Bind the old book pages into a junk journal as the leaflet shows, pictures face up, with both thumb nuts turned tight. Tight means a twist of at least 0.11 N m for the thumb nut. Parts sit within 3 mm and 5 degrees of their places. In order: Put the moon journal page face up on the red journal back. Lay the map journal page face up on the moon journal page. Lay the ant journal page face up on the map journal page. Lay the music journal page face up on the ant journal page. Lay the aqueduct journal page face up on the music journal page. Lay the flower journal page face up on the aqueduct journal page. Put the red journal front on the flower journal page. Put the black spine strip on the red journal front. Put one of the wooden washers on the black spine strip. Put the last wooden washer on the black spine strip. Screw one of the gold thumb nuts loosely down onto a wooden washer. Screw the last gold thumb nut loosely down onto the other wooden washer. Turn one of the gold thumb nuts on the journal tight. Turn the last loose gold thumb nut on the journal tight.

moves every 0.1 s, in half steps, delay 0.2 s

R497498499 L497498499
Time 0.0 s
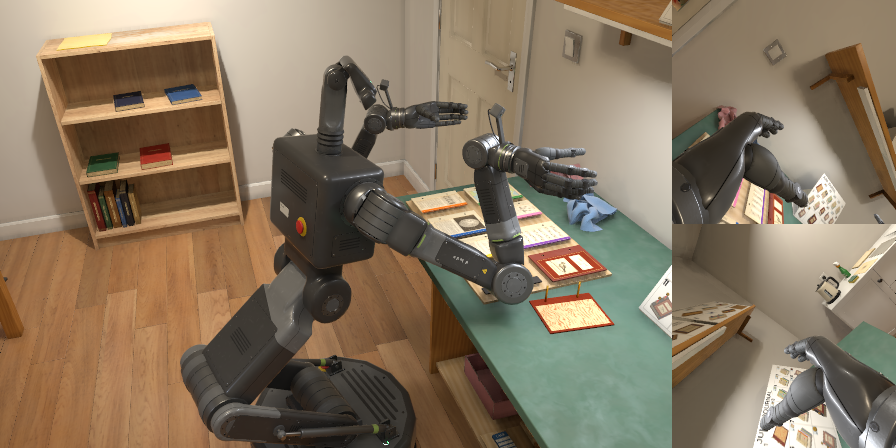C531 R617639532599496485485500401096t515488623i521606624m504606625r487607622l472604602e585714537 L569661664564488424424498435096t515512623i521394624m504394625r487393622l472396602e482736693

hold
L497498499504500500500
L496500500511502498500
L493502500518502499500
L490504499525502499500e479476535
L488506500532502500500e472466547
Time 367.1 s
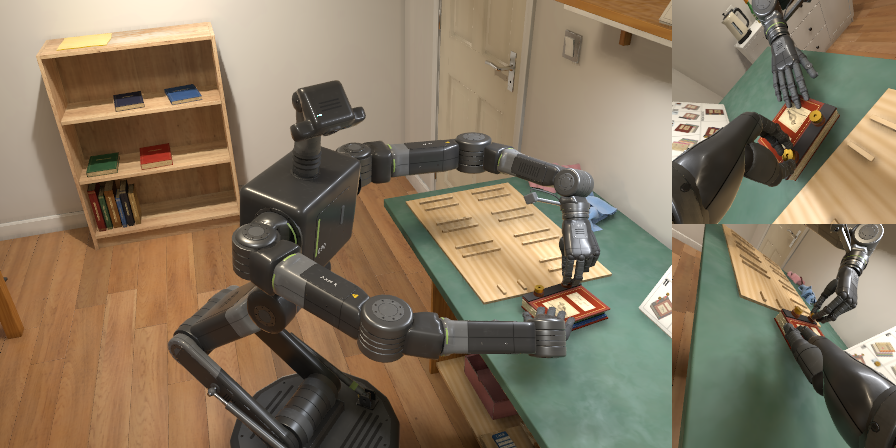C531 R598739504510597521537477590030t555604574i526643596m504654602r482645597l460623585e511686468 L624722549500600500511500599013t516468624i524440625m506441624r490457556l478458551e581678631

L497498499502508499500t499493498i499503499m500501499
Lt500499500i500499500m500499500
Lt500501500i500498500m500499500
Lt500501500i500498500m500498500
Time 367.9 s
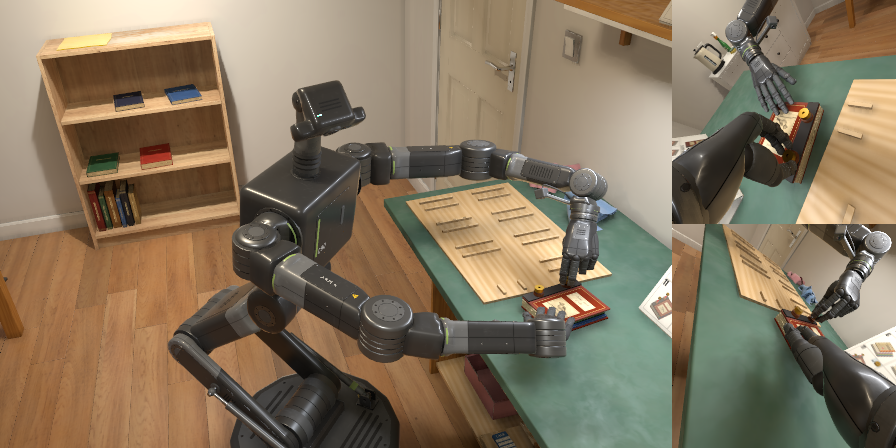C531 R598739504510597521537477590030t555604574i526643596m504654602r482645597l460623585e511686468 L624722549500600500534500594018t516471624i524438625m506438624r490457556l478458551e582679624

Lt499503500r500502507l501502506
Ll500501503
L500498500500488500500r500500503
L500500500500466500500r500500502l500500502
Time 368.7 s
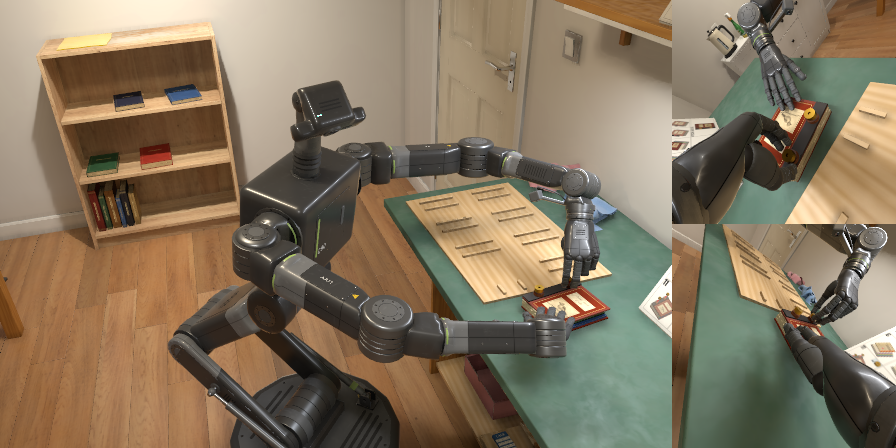C531 R598738504510597521537477590029t555604574i526643596m504653602r482645597l460623585e511686468 L624722549500600501506500600028t515475624i524432625m506432625r490459564l478461558e580678634

L497498499500410500500e493470527
L497498499499412498500
L500498500499410498500
L499498498498408501500
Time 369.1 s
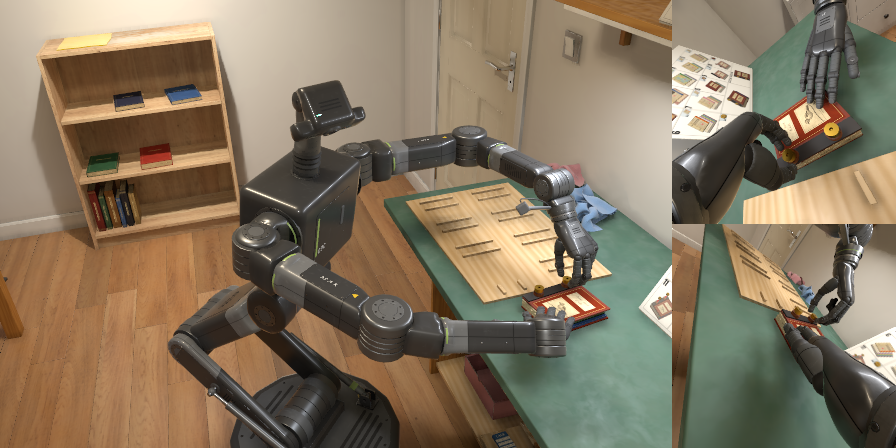C531 R598738504510597521537477590029t555604574i526643596m504653602r482645597l460623585e511686468 L624722549500600501453499588028t515475624i524432625m507432625r490460566l479461559e579674639

L499498498500400500500
L500498500500394500500
L500498500502392499500
Rm501479518 L500498500500390500500
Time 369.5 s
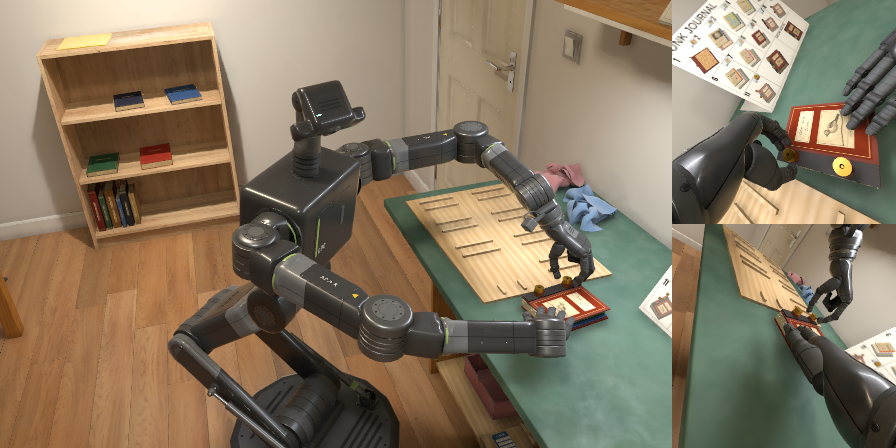C531 R598738504510597521537477590029t555604574i526643596m504653602r482645597l460623585e512686468 L624722549499600500409499541028t515475624i524432625m507432625r490460566l479461559e580671636

L497500499503392501500e506498399
L497500499503392501500
L497498499503392501500e493492393
L496500500501400502500e487480403
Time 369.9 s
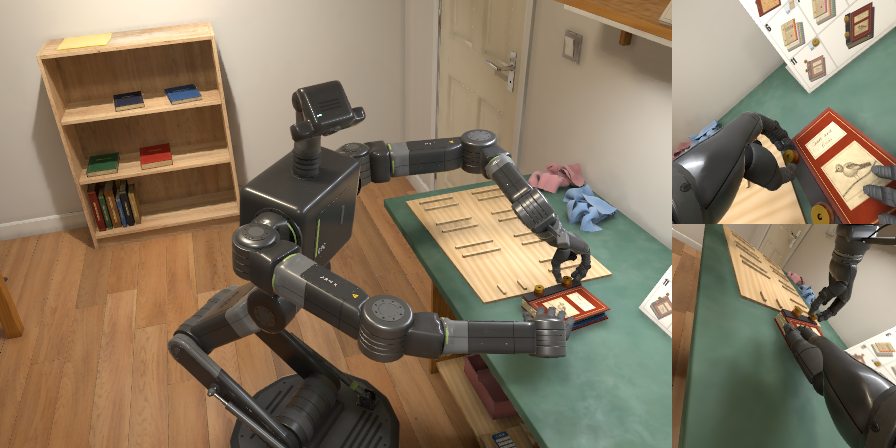C531 R598739504510597521537477590030t555604574i526643596m504653602r482645597l460623585e512686468 L625722549500600499405500468028t515475624i524432625m507432625r490460566l479461559e582671619

L497498502501416502500e484468417
L497498502501442502500
L498496501500472500500e492488467
hold
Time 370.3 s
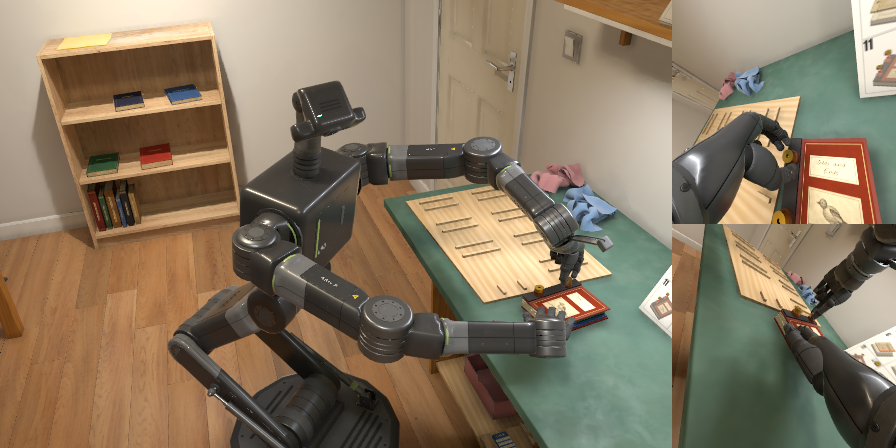C531 R598739504510597521537477590030t555604574i526643596m505654602r482645597l460623585e511686468 L624723549500600500446500416028t515475624i524432625m507432625r490460566l479461559e580668600

Rm500478519 L498498501
hold
Lt500499500i500502500m500502500
Lt500493500i500505500m500505500
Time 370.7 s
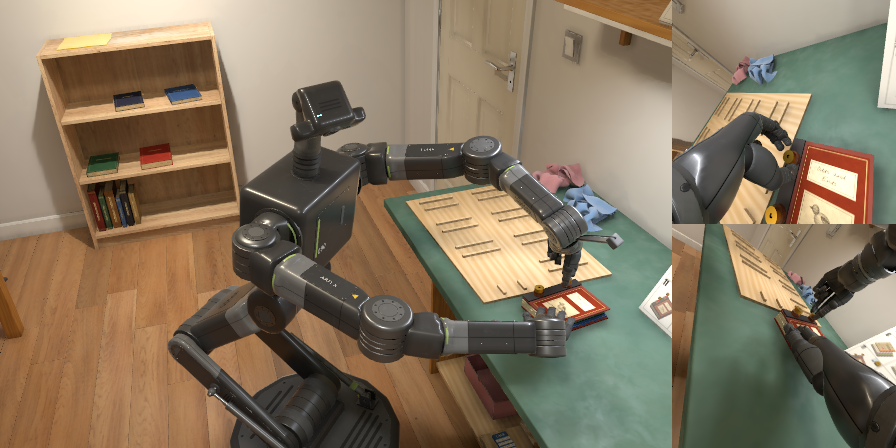C531 R598739504510597521537477590030t555604574i526643596m504654602r482645597l460623585e511686468 L624722549500600500457500410028t515475624i524432625m507432625r490460566l479461559e579666597

Lt500490500
Lt500494500i500505500m500505500
Lt500502500i500505500m500505500
Lt500498499i500501499m500501499
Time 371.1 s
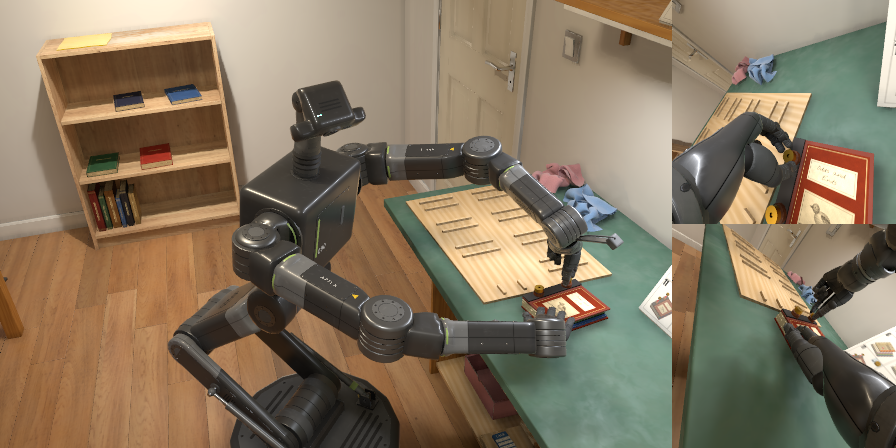C531 R598739504510597521537477590030t555604574i526643596m504654602r482645597l460623585e511686468 L624722549500600500457500410019t515470625i524436625m507436625r490460566l479461559e579666597

Lt500493498i499502499m499502499r500499498l500500499
Lt500491498r500500497l500500497
L500498500500502500500t500494499i500501500m500501500
L501498502500520500500t500493498m500501499r500500497e502484511
L501498502500544500500t501492498i500503499m500502499r500500497l501499498
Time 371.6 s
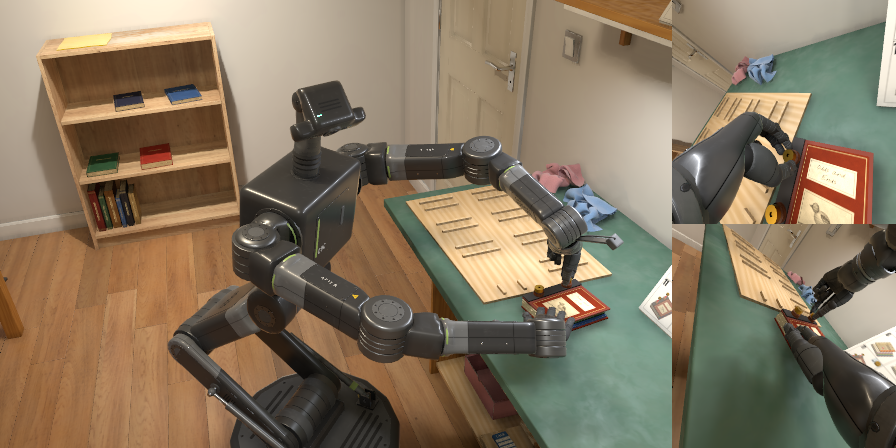C531 R598739504510597521537477590030t555604574i526643596m504654602r482645597l460623585e511686468 L624722549500600500457500410015t515469624i523439625m506440625r490460563l479461557e579666597

L502498503500572500500t501491498l501499498e508470558
L502500503500592500500t500490497i499504499m500503499r500500497l501499498
L502500503500604500500t499488497i499504499l500500498
Rm501477519 L501500502500608500500t498487496i499505498m500503498r500499497l500500498
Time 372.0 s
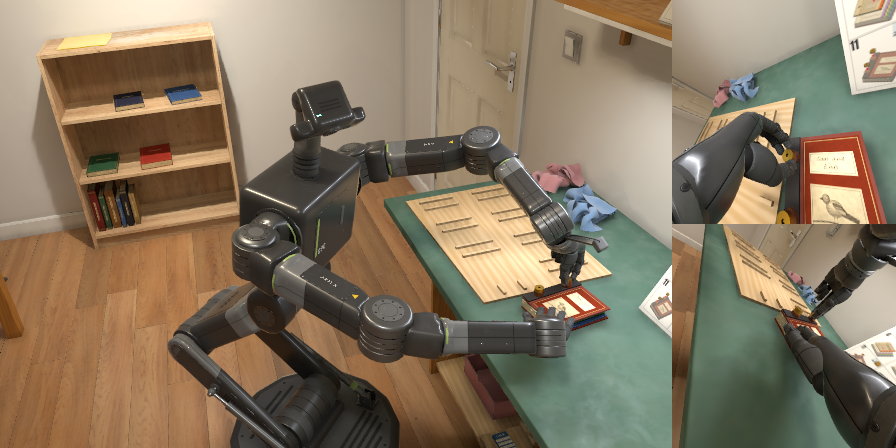C531 R598739504510597521537477590030t555604574i526643596m504654602r482645597l460623585e511686468 L624722549500600500422500437014t517469624i524439625m506440624r490460560l479460555e581661607

L501498502500608500500t498487496i499506498m500504499l500500498
L501498502500608500500
L501498502498608501500r499499498l500499498
L500498500497608499500t497488496e489516576
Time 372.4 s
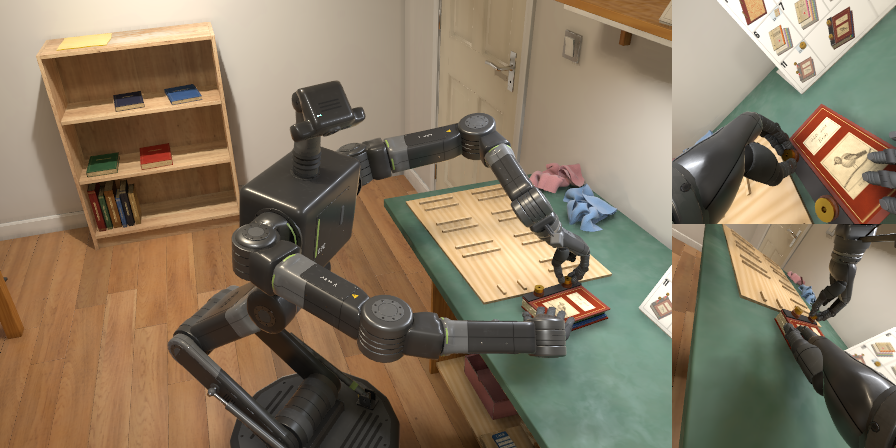C531 R598738504510597521537477590029t555604574i526643596m504653602r482645597l460623585e511686468 L624722549499600501400499498012t518467624i523440625m506441624r491459558l479460552e581661622

L500498500497600499500
L500498500497590499500t496488496i499507498r500498499
L502498499497580499500
L499498498497572499500
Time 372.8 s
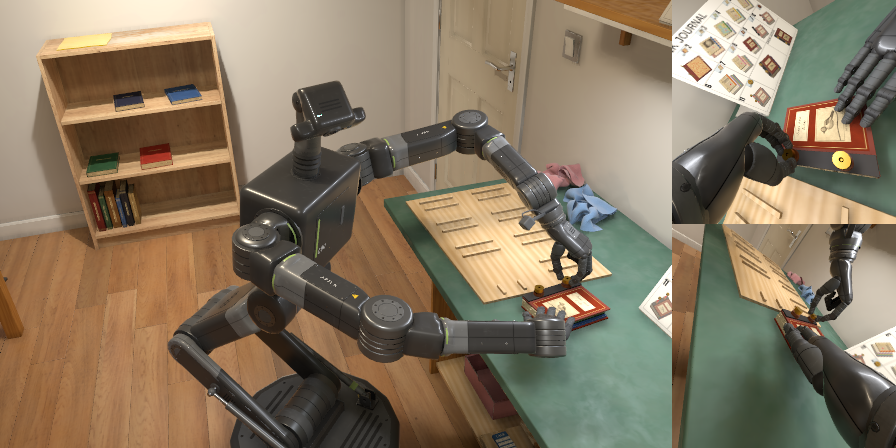C531 R598738504510597521537477590029t555604574i526643596m504653602r482645597l460623585e511687467 L624722549499600501427499569012t518467624i523439625m506441624r490458556l478459551e578665639

L499498498499556498500
L499498498499532498500t495491497i499506498m500503498
Lt497495498i500504499m500502499e501498497
Rm500478518 Lt500499500i500501500m500501500
